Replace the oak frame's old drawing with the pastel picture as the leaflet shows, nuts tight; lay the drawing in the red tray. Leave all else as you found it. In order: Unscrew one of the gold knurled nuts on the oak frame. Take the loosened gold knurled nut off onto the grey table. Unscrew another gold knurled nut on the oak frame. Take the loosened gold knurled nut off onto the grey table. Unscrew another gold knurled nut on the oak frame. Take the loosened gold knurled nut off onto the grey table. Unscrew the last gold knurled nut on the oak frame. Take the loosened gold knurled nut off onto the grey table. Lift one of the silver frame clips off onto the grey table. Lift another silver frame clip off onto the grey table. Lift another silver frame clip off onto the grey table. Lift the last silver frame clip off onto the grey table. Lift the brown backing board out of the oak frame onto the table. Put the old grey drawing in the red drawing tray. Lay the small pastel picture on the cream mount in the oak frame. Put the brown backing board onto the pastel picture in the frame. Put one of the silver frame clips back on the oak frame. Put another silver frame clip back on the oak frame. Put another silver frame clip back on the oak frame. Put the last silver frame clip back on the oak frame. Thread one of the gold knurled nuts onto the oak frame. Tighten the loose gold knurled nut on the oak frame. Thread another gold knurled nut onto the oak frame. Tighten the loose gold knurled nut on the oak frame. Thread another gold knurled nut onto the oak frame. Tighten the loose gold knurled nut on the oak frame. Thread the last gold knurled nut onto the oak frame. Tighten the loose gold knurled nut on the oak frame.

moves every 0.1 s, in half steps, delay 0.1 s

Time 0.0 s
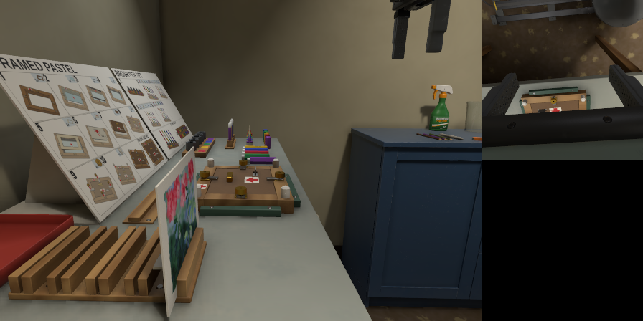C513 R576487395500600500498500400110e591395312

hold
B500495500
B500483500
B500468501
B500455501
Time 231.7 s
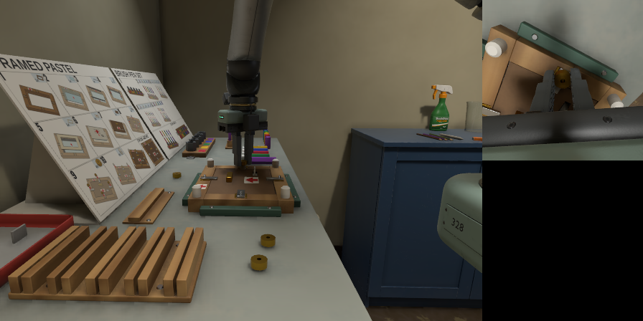C513 R502547435500600500589500546018e519436364

R500502500500534500500
hold
R500500500500504500500
hold
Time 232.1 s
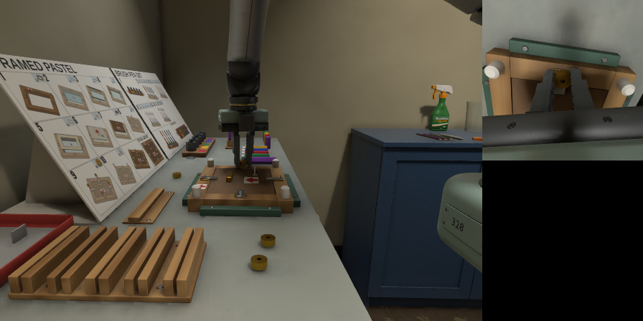C513 R502547436500600500598500521019e515439361

R499500498500502500514
hold
hold
hold
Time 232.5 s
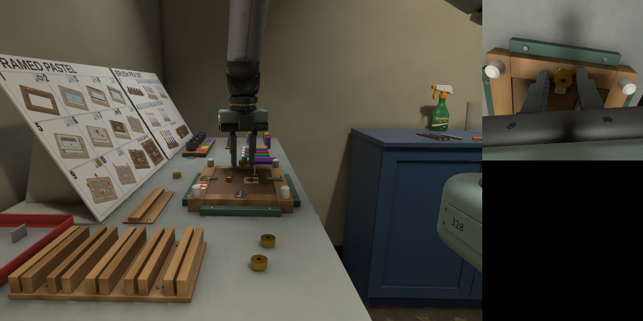C513 R502547435500600500598500520033e515439360

R501500502500498500500
R500494500500484500500
R498484501500464500500
R491474500500432500500
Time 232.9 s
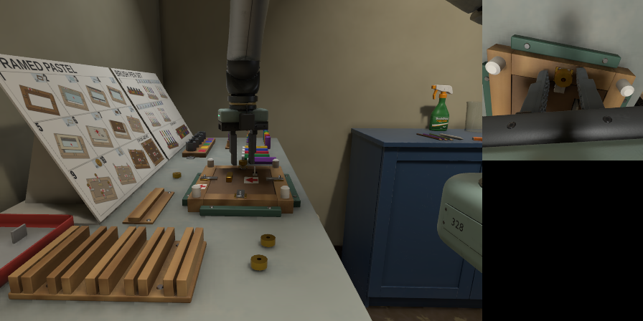C513 R502546435500600500596500529033e516438361

R481470499500406500500
R470476498500394500500
R458486497500390500500
R450494499500388500500
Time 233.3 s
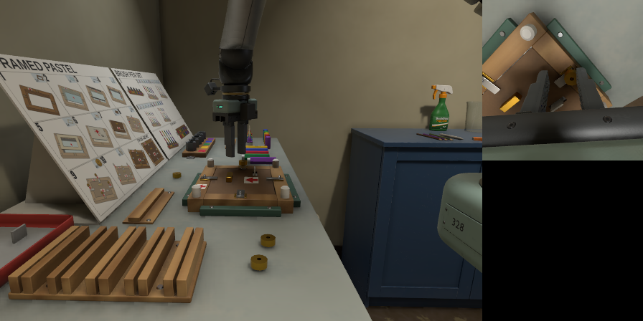C513 R497540435500600500552500585033e520433362

R446498497500388500500
R446500497500388500500
R444500496500388500500
R444500496498390501500
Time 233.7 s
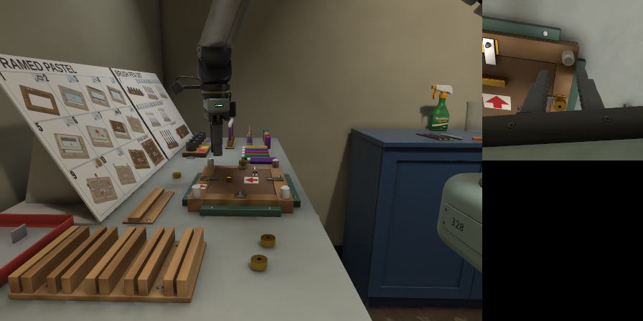C513 R485540434500600500468500595033e522433367

R444500497498388501500
R444500497500388500500
R444502496500388500500
R448506496500388500500
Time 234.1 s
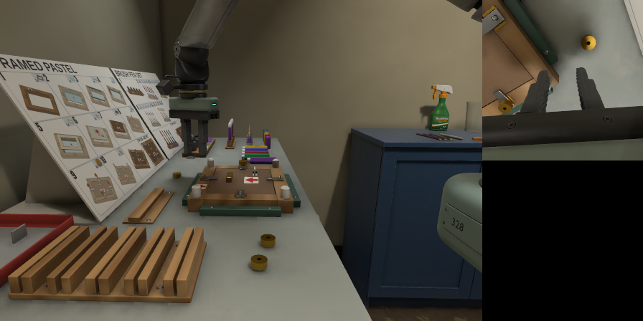C513 R472540434500600500407500537033e523436372

R455510496498390501500
R465520498498392501500
R478528500501398502500
R488528499501422502500
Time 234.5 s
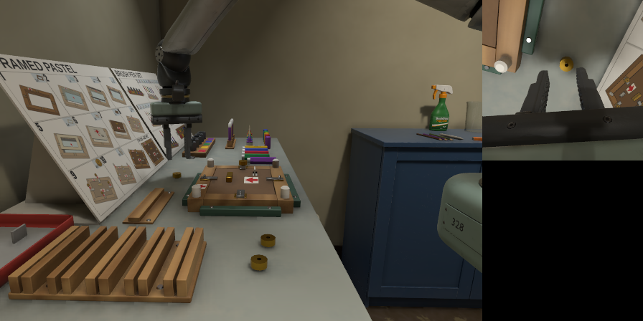C513 R463543433500600500410500456033e522442378

R495520498500450500500
R500510500500476500500
hold
R500500500
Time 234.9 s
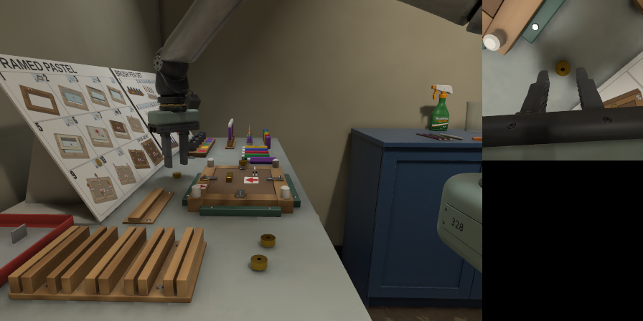C513 R462547433500600500430500429033e523445381

hold
hold
hold
R500510500
R500520500
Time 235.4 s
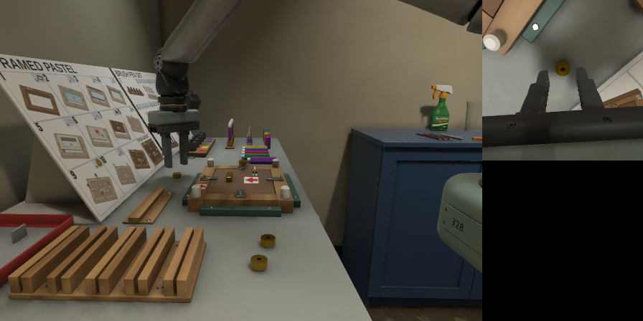C513 R462547433500600500429500429033e523445382

R499528498
R499528498
R502522499
R502514499
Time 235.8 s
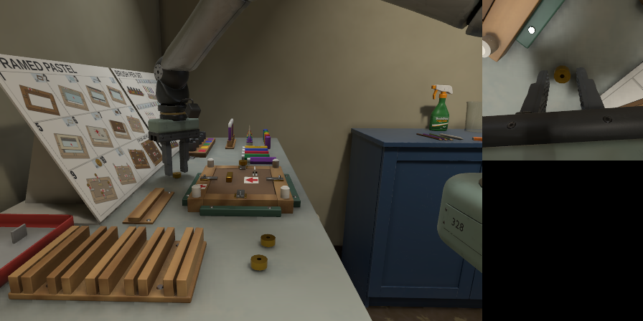C513 R462552433500600500429500429033e522448382

hold
hold
R498500501500500500467
hold
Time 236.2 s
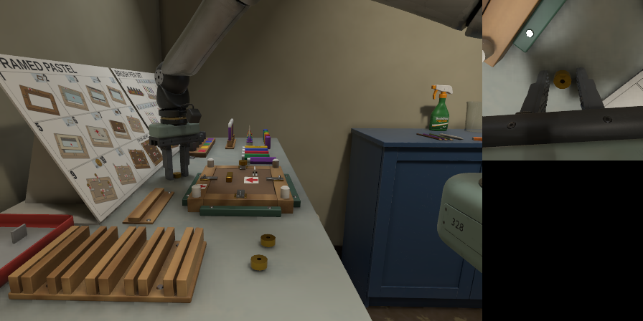C513 R463554433500600500429500429033e521448383

R500500500
hold
hold
hold
R500492500500482500500
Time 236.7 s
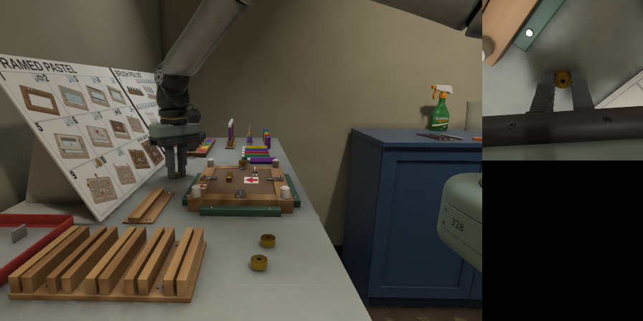C513 R462554433500600500429500429018e521449383

R500482500500460500500
R501468502500434500500
R500460500500410500500
R504456498500396500500
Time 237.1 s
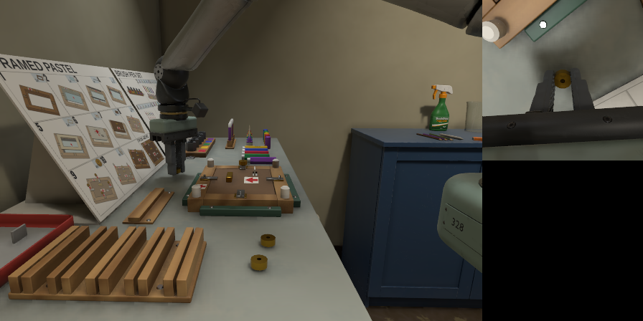C513 R462550433500600500454500411018e524446384

R508460494500390500500
R513468486499390498500
R517476480499390498500
R524488472500390500500
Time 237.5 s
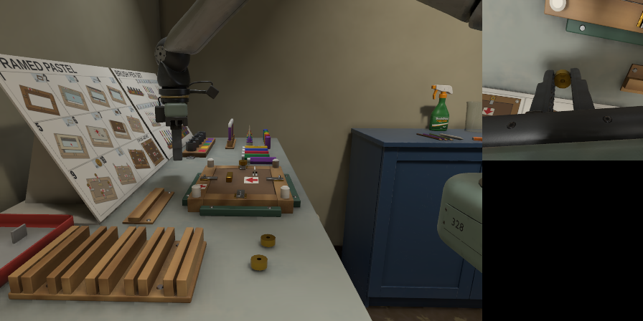C513 R464542431500600500534500406018e530440387

R528494467498390501500
R531498464498390501500
R531500461500390500500
R531500461500390500500
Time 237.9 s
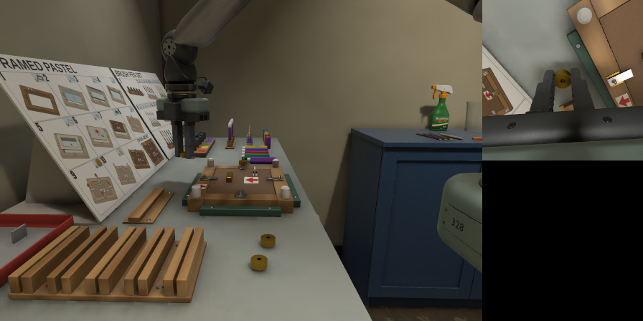C513 R470540424500600500593500464018e539434389

R532500463500390500500
R532500463498390501500
R531500464499390498500
R526506468500392500500
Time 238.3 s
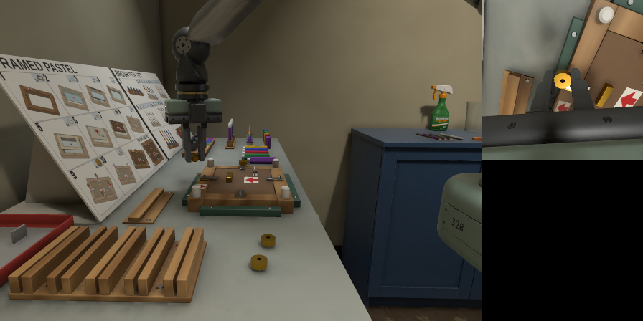C513 R477540415500600500588500547018e547429392

R522512473498398501500
R515514485497424499500e527520535
R504514495500450500500e523530540
R500510500500476500500e514522527
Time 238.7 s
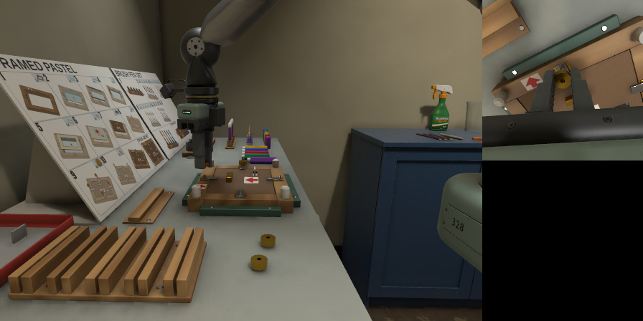C513 R482542410500600500534500594018e554430397

hold
R499500498500500500500
hold
R500500500
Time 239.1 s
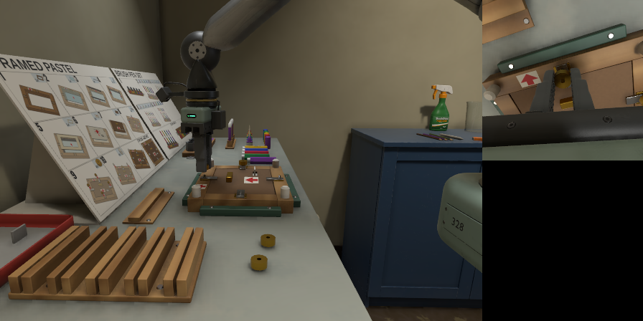C513 R482543410500600500524500597018e556433401

R500504500
R500510500
R500512500500498500500
R500510500
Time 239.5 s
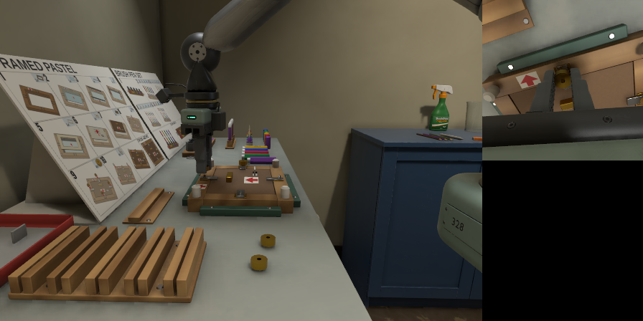C513 R482544410500600500524500597018e555434401

R500508500
R500508500500508500500
R500504500500550500500
R500502500500592500500
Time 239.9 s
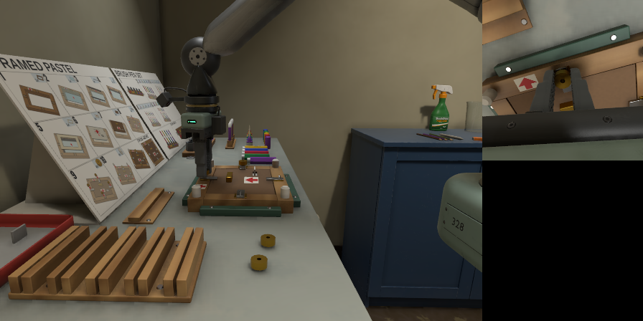C513 R482546410500600500525500597018e555434401

R500500500500610500500
R500500500500614500500
R500500500500614500500
R500500500502614499500
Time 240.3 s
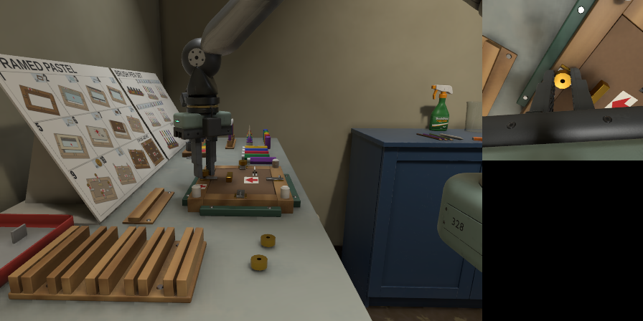C513 R482546410500600500587500550018e550430394

R502500499502614499500
R502500499500614500500
R502500499499612498500
R502500499499614498500
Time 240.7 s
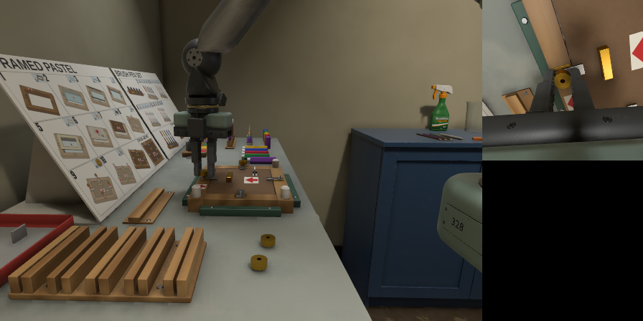C513 R482546410500600500594500465018e545426387

R502500499500614500500
R502500499500614500500
R502500499499614498500
R502500499499612498500
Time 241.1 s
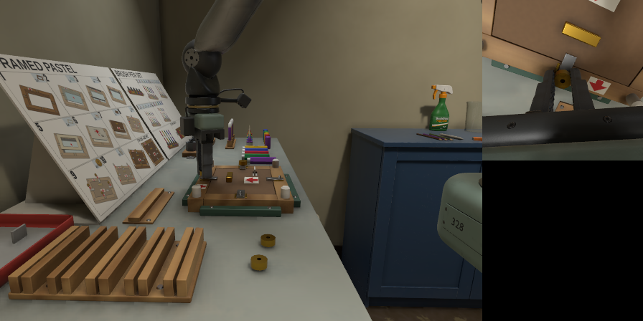C513 R482546410500600500533500405018e539424379

R502500499500612500500
R502500499500614500500
R500500500499614498500
R500500500499614498500
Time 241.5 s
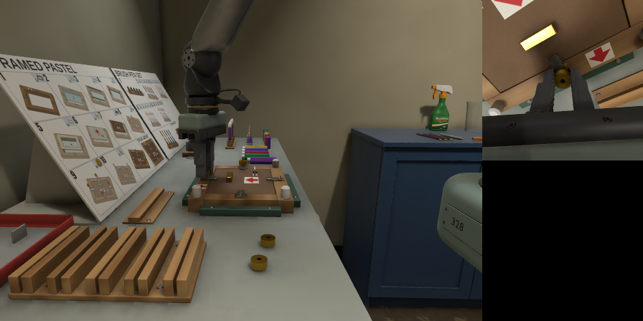C513 R482546410500600500448500415018e534424371

R500500500500614500500
R500500500500612500500e481504472
R500500500500612500500
R500500500500614500500
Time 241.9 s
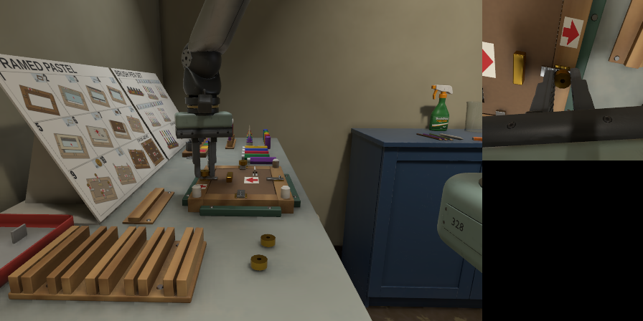C513 R482546410500600500401500485018e528425364

R500500500500614500500
R500500500500614500500
R500500500500614500500
R500500500502614499500
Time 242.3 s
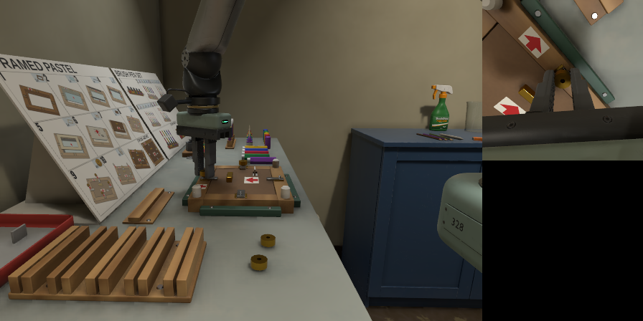C513 R482546410500600500426500567018e523427357

R500500500499612498500
R500500500500612500500
R500500500502614499500
R500500500502610499500
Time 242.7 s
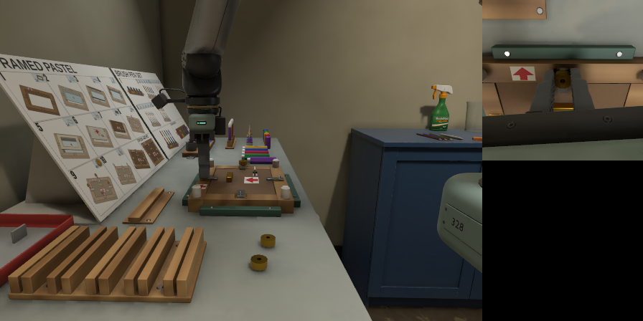C513 R482546410500600500504500600018e518431349

R500500500502586499500
R500500500500560500500
R500500500500532500500
hold
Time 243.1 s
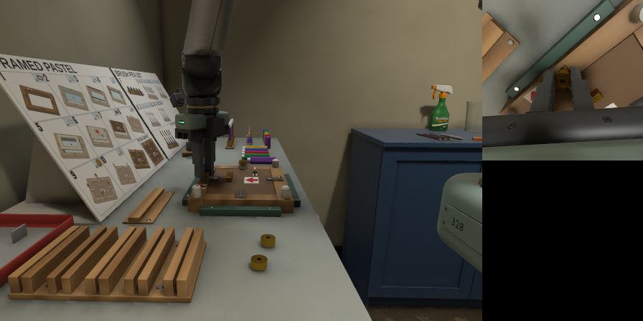C513 R482546410500600500566500576018e514435343

hold
R500500500500500500512
hold
hold
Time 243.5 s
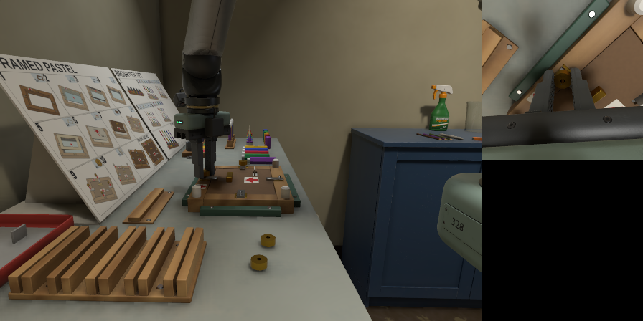C513 R482546410500600500569500572031e513435343

hold
R500500500500492500500
R500500500500450500500
R500498500500406500500
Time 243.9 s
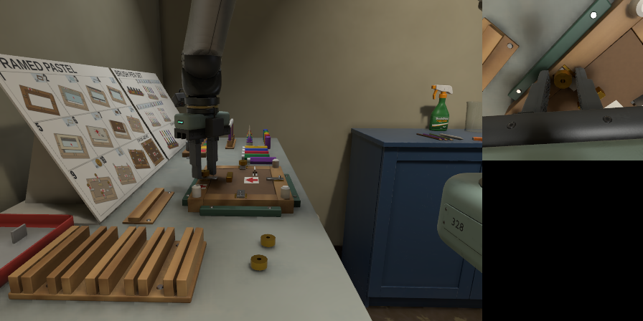C513 R482546410500600500563500578030e513435343

R503498501500388500500
R500500500500386500500
R500500500500386500500
R500500500500386500500
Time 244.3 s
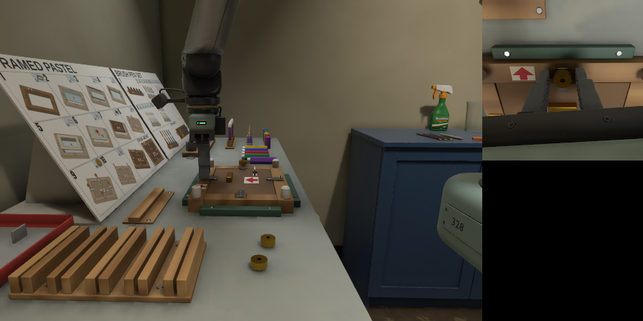C513 R482546410500600500483500599030e518430350

R500500500500384500500
R500500500500384500500
R500500500500386500500
R500500500500386500500
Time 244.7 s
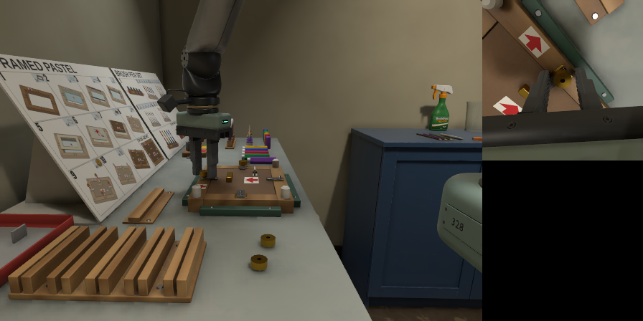C513 R482546410500600500413500548030e523426357

R500500500499386498500
R500498500499386498500
R500500500498386501500
R500500500498386501500
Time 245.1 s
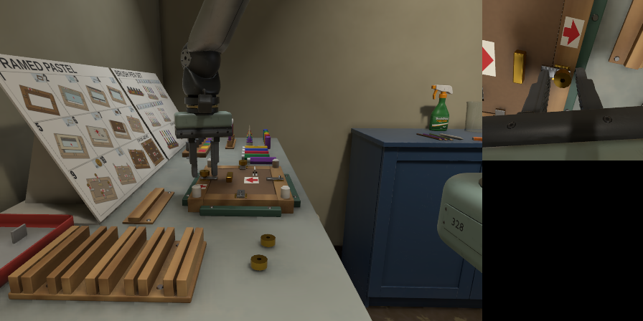C513 R482546410500600500407500463030e529424364

R500500500500386500500
R500500500500384500500
R502500499500386500500
R500500500500386500500
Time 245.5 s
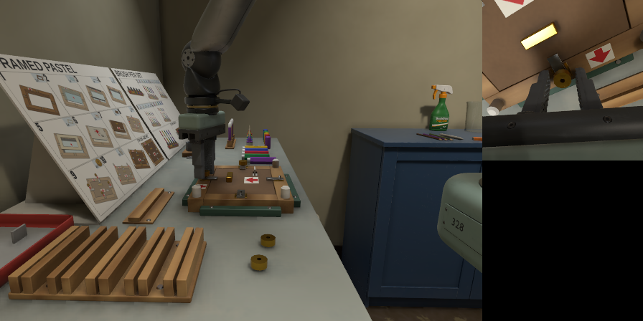C513 R482546410500600500470500404030e534424372

R500500500500386500500
R500500500500386500500e529506542
R500500500500386500500
R500500500500386500500
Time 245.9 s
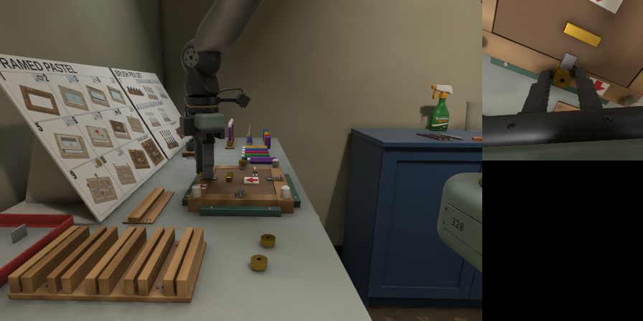C513 R482546410500600500556500417030e540424380

R500500500500386500500
R500500500500386500500
R500502500500386500500
R500502500500384500500
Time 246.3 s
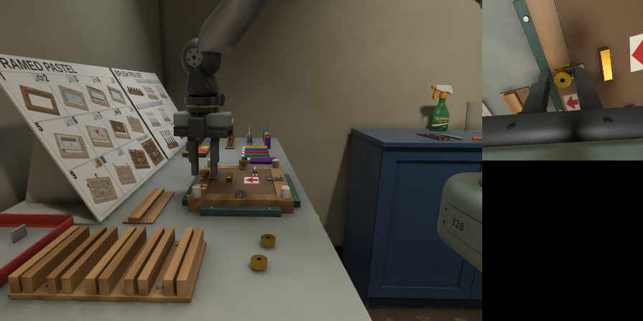C513 R482546410500600500600500490030e546427388

R500500500500384500500
R500500500498390501500
R500500500500414500500
R500500500500442500470
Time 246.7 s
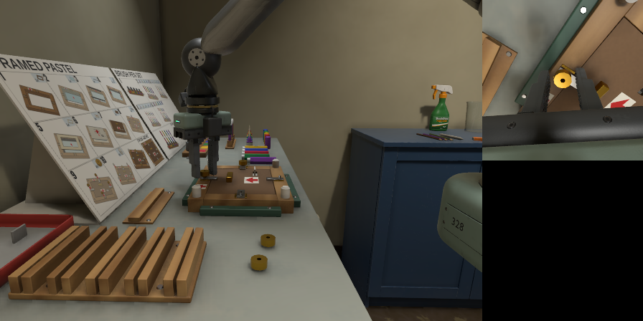C513 R482546410500600500573500568030e551430396

R499500498500468500500
hold
hold
R500500500500510500500
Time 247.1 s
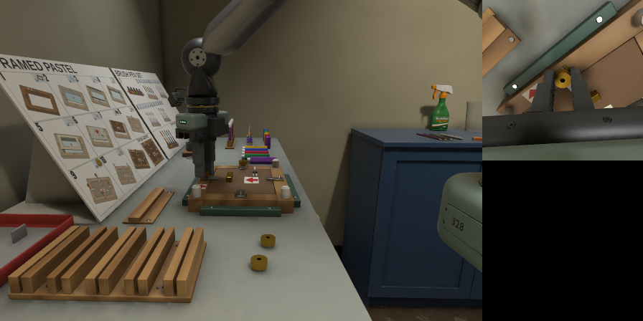C513 R482546410500600500557500582018e552432398

R500500500500550500500
R500500500500594500500
R500500500500612500500
R500500500500614500500
